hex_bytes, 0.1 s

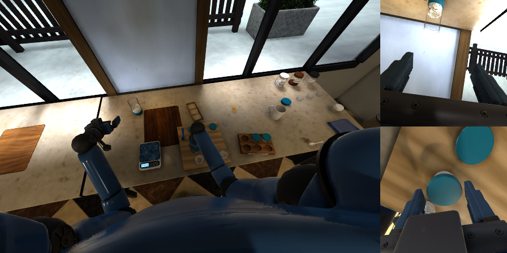R 39 828 373, 0 100 0, 57 0 82, 66. L -422 581 408, -15 53 83, -98 0 -18, 94. Base. Head -10 57. Camera 894, 0 84 54, 100 0 0

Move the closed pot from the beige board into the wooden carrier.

8018008158008008004BB800800800800800800000800800800800800
